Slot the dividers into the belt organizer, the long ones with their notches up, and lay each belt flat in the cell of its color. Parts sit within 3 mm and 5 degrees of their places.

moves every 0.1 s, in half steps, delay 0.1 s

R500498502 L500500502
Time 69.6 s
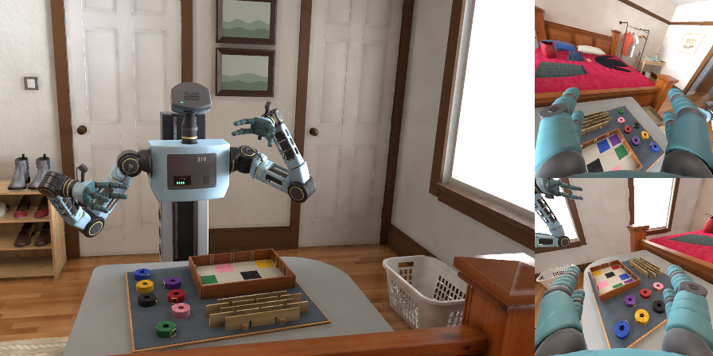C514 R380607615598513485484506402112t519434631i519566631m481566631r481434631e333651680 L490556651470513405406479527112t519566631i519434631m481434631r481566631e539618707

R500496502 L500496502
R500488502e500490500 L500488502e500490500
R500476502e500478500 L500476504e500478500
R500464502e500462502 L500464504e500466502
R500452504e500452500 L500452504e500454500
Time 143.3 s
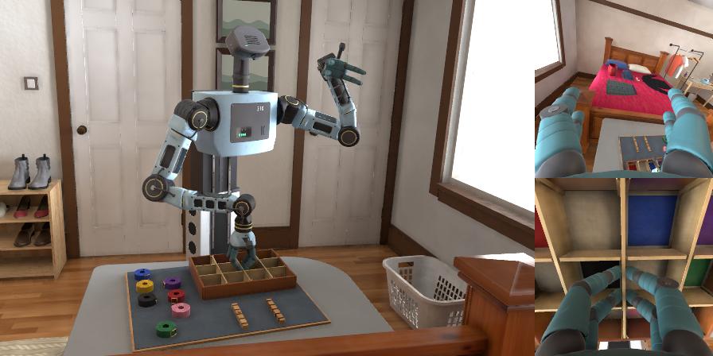C514 R483667623497600500405497468004t519488631i519509630m481509630r481491630e410605640 L565502663512513402403479486112t519566631i519434631m481434631r481566631e586564734

R500498502t500496501i500512503m500512503r500495499
Rt500506500i500512503m500512503r500493501
Rt500510499i500513502m500513502r500491502
Rt500508499i500513502m500513502r500490502
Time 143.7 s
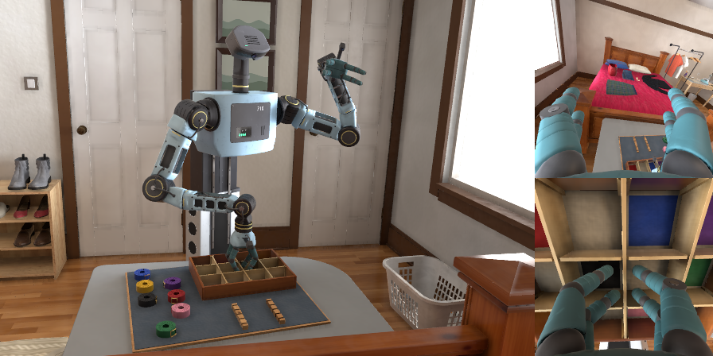C514 R483667623497600500405497468024t519482633i519522634m481523634r481485630e410605640 L565502663512513402403479486112t519566631i519434631m481434631r481566631e586564734

Ri500513501m500513501r500491501
Rt500502499i500513500m500513500r500491500
Ri500513500m500513500r500494500
Ri500513499m500513499
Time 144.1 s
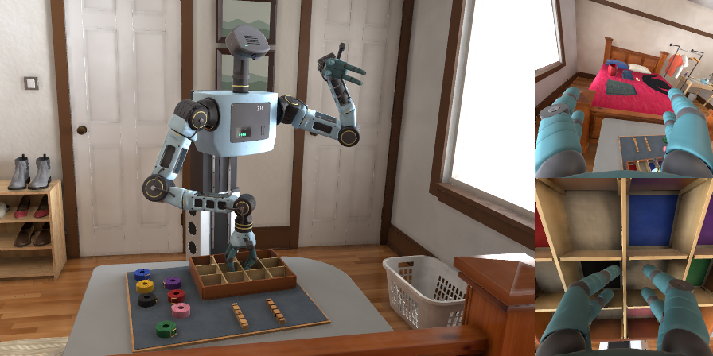C514 R483667623497600500405497468031t519488632i519535635m481536635r481475631e410605640 L565502663512513402403479486112t519566631i519434631m481434631r481566631e586564734

Ri500513498m500513498
Ri500513498m500513498
R498494500i500511498m500513497
R498482500i500508499m500513497
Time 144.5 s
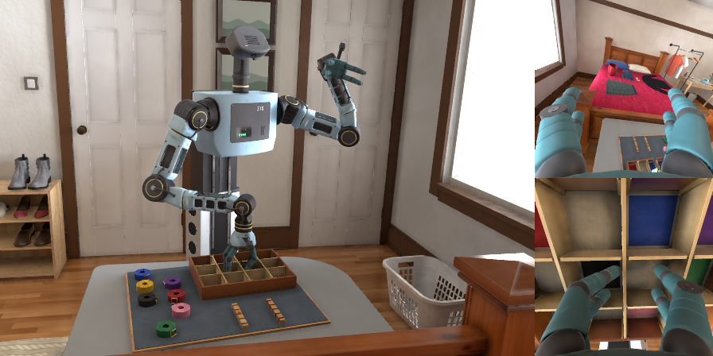C514 R483667623497600500405497468047t519489631i519552633m481552633r481472631e410605640 L565502663512513402403479486112t519566631i519434631m481434631r481566631e586564734

R498466500i500506499m500513496
R498452502i500505499m500513495
R490446499i500505499m500512495
R473448493i500505499m500512494
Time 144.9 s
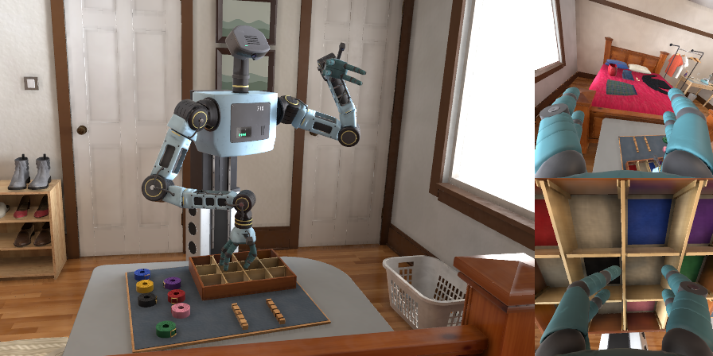C514 R483662623497600500405497468054t519489631i519559632m481565630r481472631e410604640 L565502663512513402403479486112t519566631i519434631m481434631r481566631e586564734

R444460485i500504499m500512494
R415478478i500504499m500509495
R394492473i500504499m500507496e405438495
R386498469m500505497
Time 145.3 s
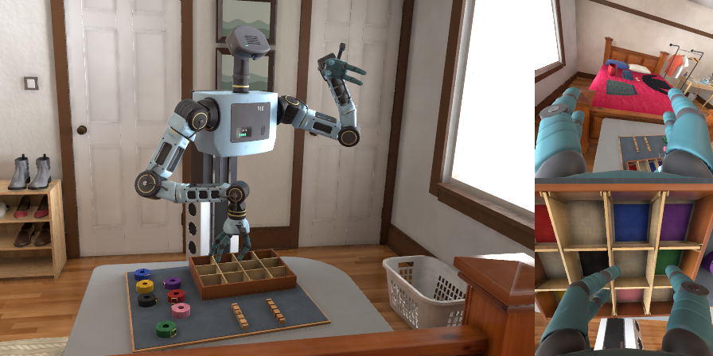C514 R475655621497600500405498468059t519489631i519564631m481579623r481472631e402601639 L565502663512513402403479486112t519566631i519434631m481434631r481566631e586564734

R383498468m500504498
R383498468m500503498
R384498470i500501500m500503498
R384500470m500503498
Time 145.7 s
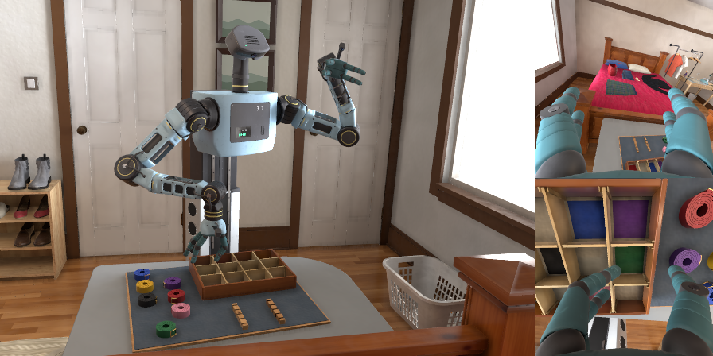C514 R454655615498600500405498468062t519489631i519566631m481584620r481472631e382584641 L564502663512513402403479486112t519566631i519434631m481434631r481566631e586564734

R384500470m500502499
R384500470498500500500m500502499e456448570
R382500470m500502499e476476598
R382500470m500502499e496502613
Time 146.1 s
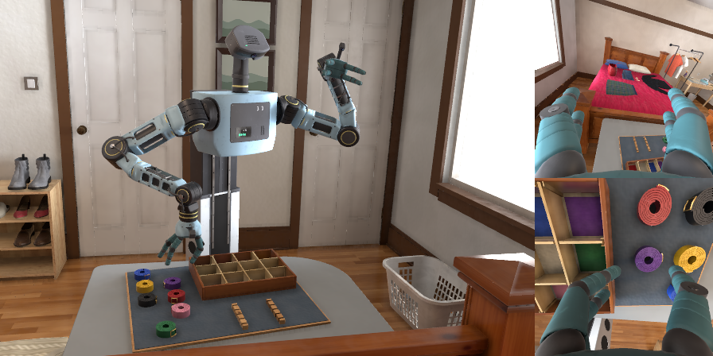C514 R434655610498600500405499468062t519489631i519567631m481587619r481472631e374574651 L564502663512513402403479486112t519566631i519434631m481434631r481566631e586564734

R386512473m500502498e512520603
R401534478m500503498e526536583
R426552485e535546560
R455562491e541552539
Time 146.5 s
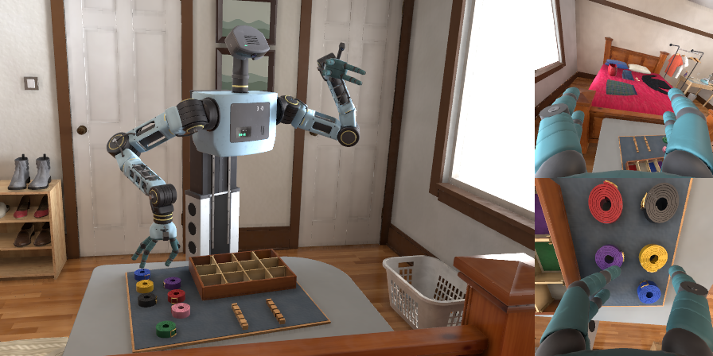C514 R418656606499600499405498468062t519489631i519567631m481589617r481472631e375576664 L564502663512513402403479486112t519566631i519434631m481434631r481566631e586564734

R480554498500500500500m500502499e535546526
Rm500501499e524530513
hold
hold
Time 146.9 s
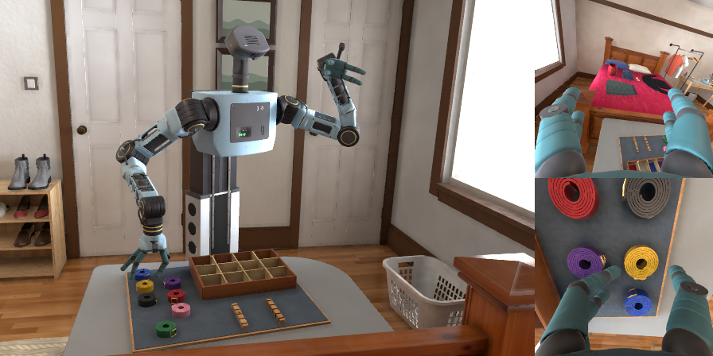C514 R412665604498600500405498468062t519489631i519567631m481592615r481472631e381583669 L564502663512513402403479486112t519566631i519434631m481434631r481566631e586564734

hold
hold
hold
R500514502
R500528502
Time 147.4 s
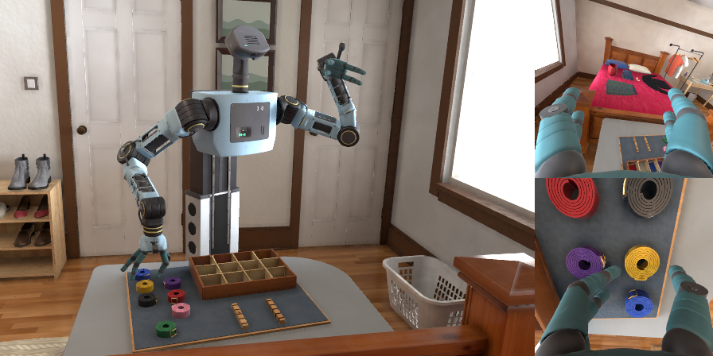C514 R412665605498600500405498468062t519489631i519567631m481592615r481472631e381584669 L564502663512513402403479486112t519566631i519434631m481434631r481566631e586564734

R500536502
R500534502500498500500
R500524502
hold
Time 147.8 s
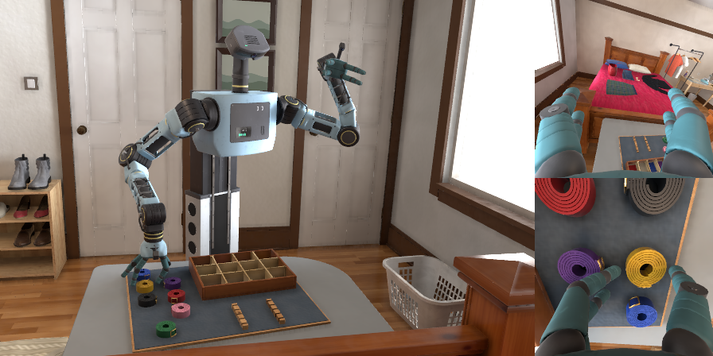C514 R412671605498600500406498467062t519489631i519567631m481592615r481472631e383586668 L564502663512513402403479486112t519566631i519434631m481434631r481566631e586564734

hold
hold
hold
Rt500506499i500498500
hold
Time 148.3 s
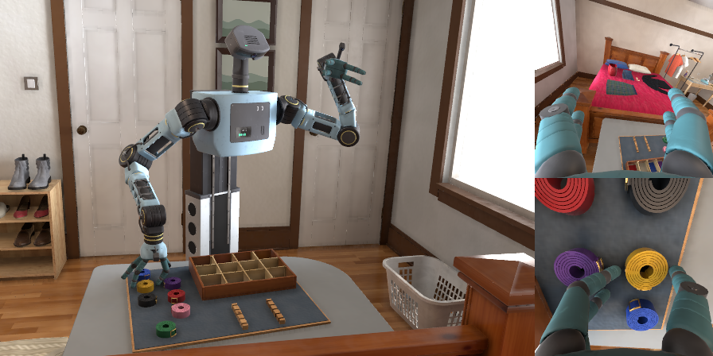C514 R412672605498600500406498467062t519489631i519567631m481592615r481472631e383586668 L564502663512513402403479486112t519566631i519434631m481434631r481566631e586564734

Ri500498500
Ri500497500
Rt500502499i500496501
Rt500503499i500495501
Rt499504499i500493502
Rt499504498i500492502
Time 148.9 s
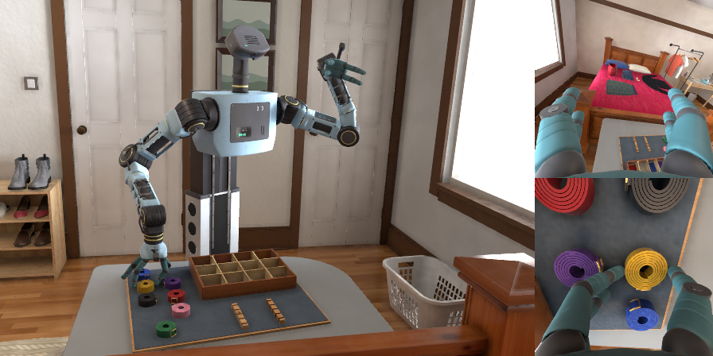C514 R412672605498600500406498467054t519494630i519565630m481592615r481472631e383586668 L564502663512513402403479486112t519566631i519434631m481434631r481566631e586564734

Rt499505498i500491503
Ri500490503
hold
hold
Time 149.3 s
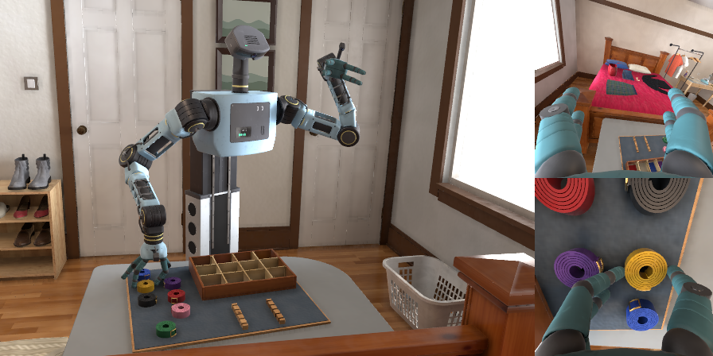C514 R412672605498600500406498467053t518494630i519564631m481592615r481472631e383586668 L564502663512513402403479486112t519566631i519434631m481434631r481566631e586564734

R500468500
R502436502
R518408512502496500500e500490530
R539400525502490498500e520508546
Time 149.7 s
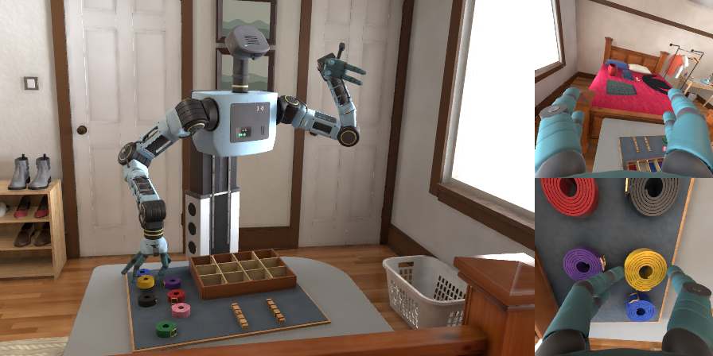C514 R413666605499600499406498467053t518494630i519564631m481592615r481472631e382585669 L564502663512513402403479485112t519566631i519434631m481434631r481566631e586564734

R570422544504482498500e527516543
R594454559505476495500e523516527
R611482569505472495500e515514508
R618494572507472493500
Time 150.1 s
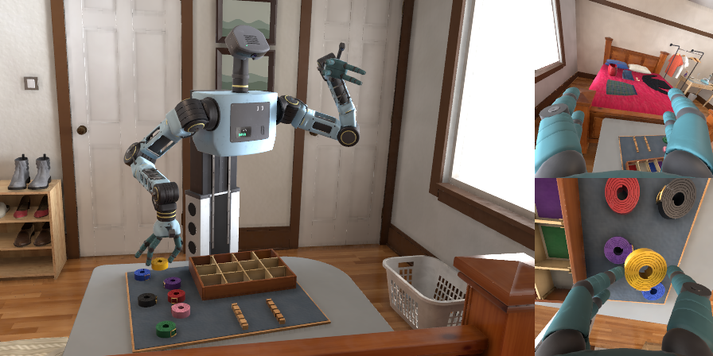C514 R427654613500600502411501455053t518494630i519564631m481592615r481472631e386586676 L565502663512513402403479485112t519566631i519434631m481434631r481566631e586564734

R620498572507470493500
R620498572507470491500
R620498572507470491500e523532477
R620498574507470491500e526534465
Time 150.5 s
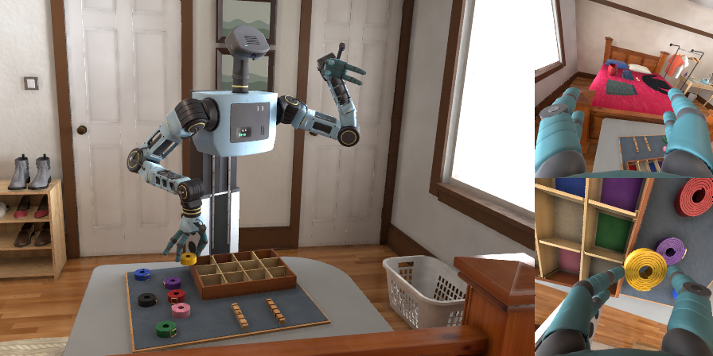C514 R445654624503600505418505442053t518494630i519564631m481592615r481472631e388589675 L564502663512513402403479485112t519566631i519434631m481434631r481566631e586564734

R620498574505470493500e536542461
R620498572505470493500e548548466
R620498572507470491500
R620498572507470491500
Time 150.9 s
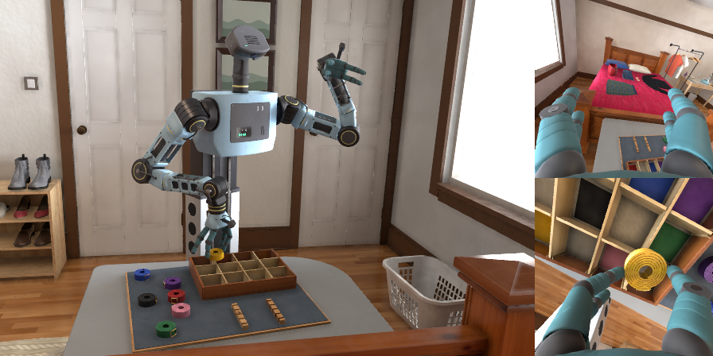C514 R467654637505599509431510428053t518494630i519564631m481592615r481472631e397598668 L565502663512513402403479485112t519566631i519434631m481434631r481566631e586564734

R620498574507470491500
R620498574507470491500
R620498574507470491500
R615498571505470493500
